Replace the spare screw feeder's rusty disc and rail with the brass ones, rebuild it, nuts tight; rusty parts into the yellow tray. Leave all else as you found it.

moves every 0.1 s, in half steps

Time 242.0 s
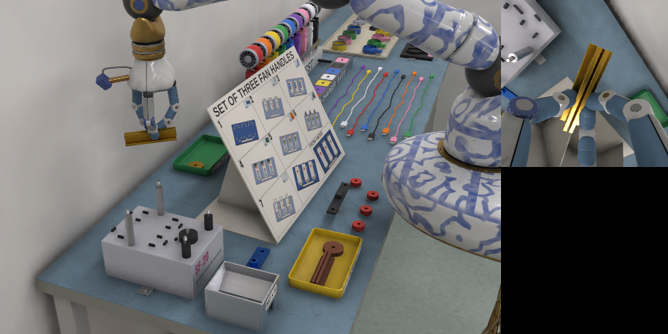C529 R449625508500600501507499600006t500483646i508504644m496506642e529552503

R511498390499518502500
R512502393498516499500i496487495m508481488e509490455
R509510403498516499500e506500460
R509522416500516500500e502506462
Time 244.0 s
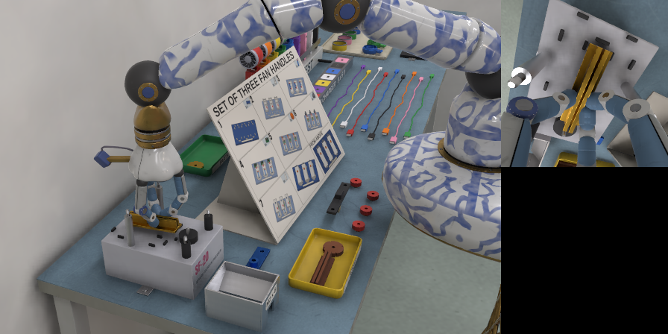C529 R454649471500600500551500586006t500483646i508504644m496506642e529557483

R500508500
R499506502m507481489
R497502501
R497502501
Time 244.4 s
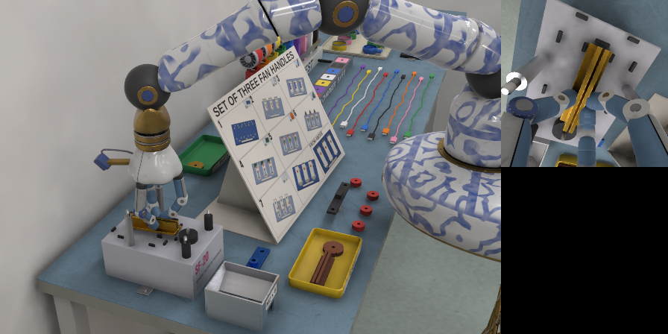C529 R454650471500600500551500586006t500483646i509504644m496506642e529558483

R499504502
R502506501
R502506501
hold
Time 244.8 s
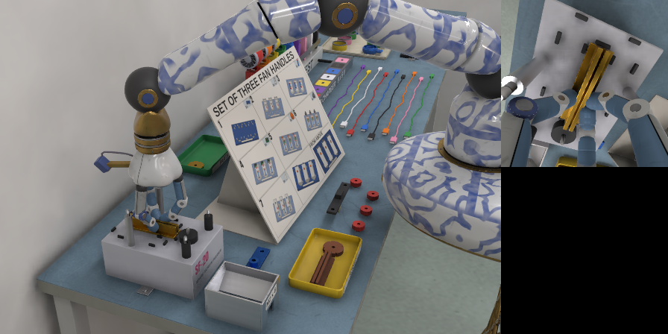C529 R454651471500600500551500586006t500483646i509504644m496506642e528559483

R500500500
hold
hold
R500502500t500513494i497495498m505492495
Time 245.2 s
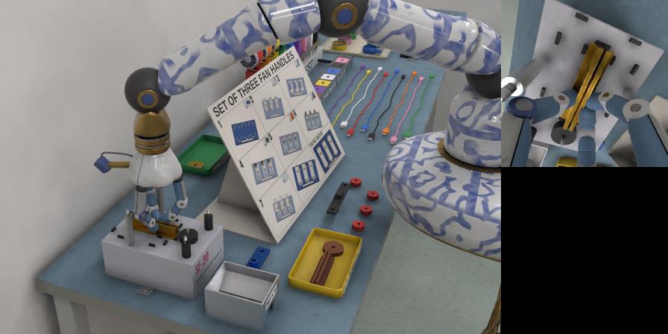C529 R454652471500600500551500586006t500483646i509504644m496506642e528559483

Rt500499500i499500500m501500500
Ri501500500m499500500
R502498501t500498500i502500500m498500500
R500484500t500498500m498500500
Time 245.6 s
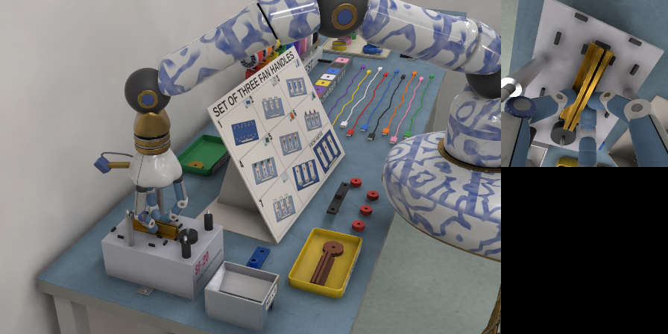C529 R454652471500600500551500586010t500481647i510506645m495508642e528559483

R500466500500498500500t500498500i502501500m497501500
R500444504500490500500t500492499i512506500m487505502
R498432512500484500500t500487500i516510501m481508503
R494430524500482500500t500490500m482507503
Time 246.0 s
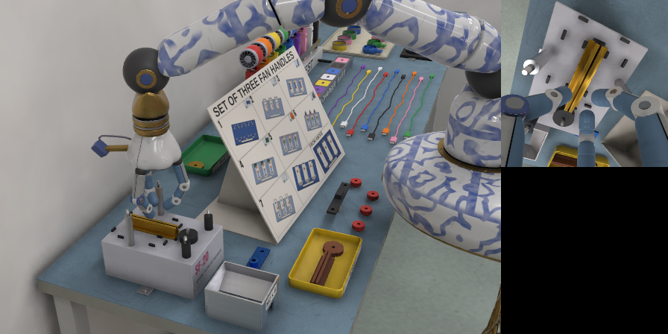C529 R454642472500600500546500589028t500473646i518510645m485511644e530554484

R492436536501482498500i509506501m488505502
R488448552501480498500m494502502
R486460565500480500500i502501501m497501501
R483474577500478500500
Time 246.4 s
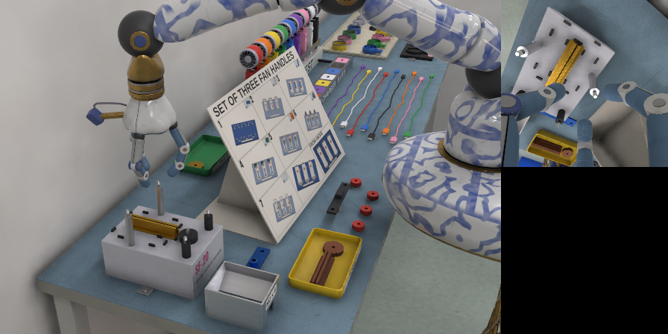C529 R451630483500600500533500595047t500468646i527516646m473516646e531551490

R482484588500476500500m499500500
R480492601501474498500
R482498610501472498500
R488500616500470500500
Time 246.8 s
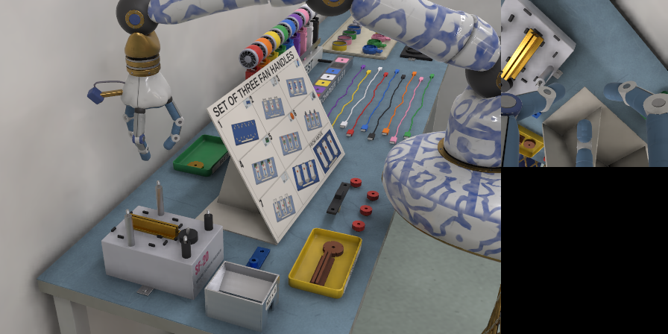C529 R447628503500600500514500599048t500468646i528516647m473516646e528556501

R496500618500470500500
R507500617500470500500
R517500616500470500500
R528500613500470500500
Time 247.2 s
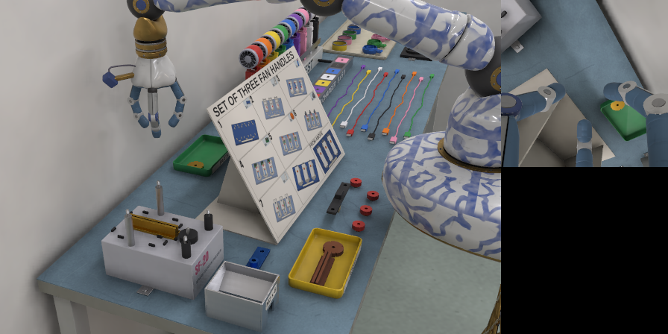C529 R448628527500600499492501600048t500468646i528516647m473516646e528558514

R536500610500472500500
R539502600501474498500
R538506591501474498500
R534516577500476500500
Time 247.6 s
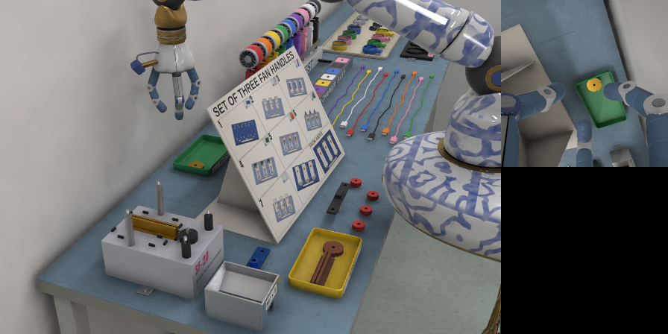C529 R455629546500600499475501597048t500468646i528516647m473516646e532555525

R529528568500480500500
R525542554502482501500
R521552545502482501500
R516562534500480500500
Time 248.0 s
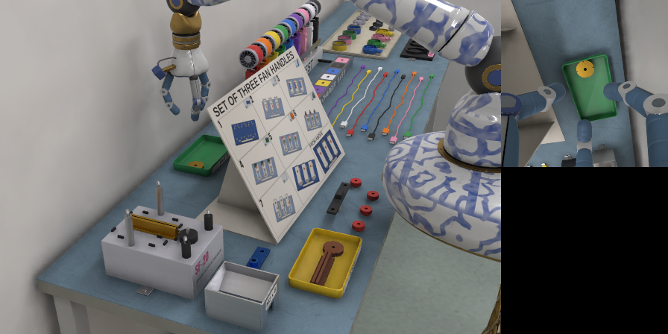C529 R461637561500600500459500591048t500468646i528516647m473516646e534556531

R510574524500480500500
R505590512501476498500
R503596504500474500500
R502590501500476500500
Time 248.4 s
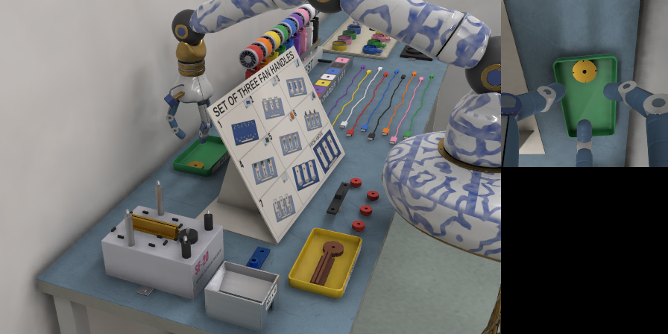C529 R462655564501600500445501583048t500468646i528516647m473516646e532564535

R502574501502482501500
R500542500502490501500
R500514500
hold
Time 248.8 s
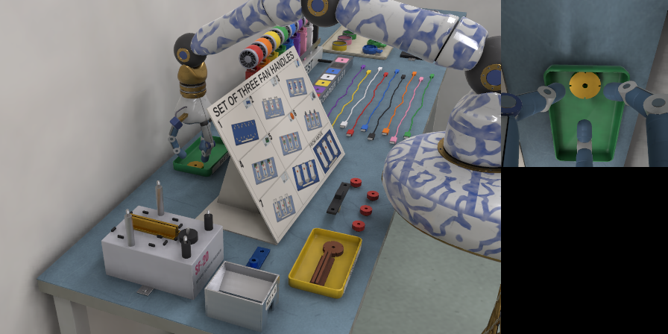C529 R462665564500600500438500578048t500468646i528516647m473516646e531570536

hold
R498508499
R498518499
R497522501
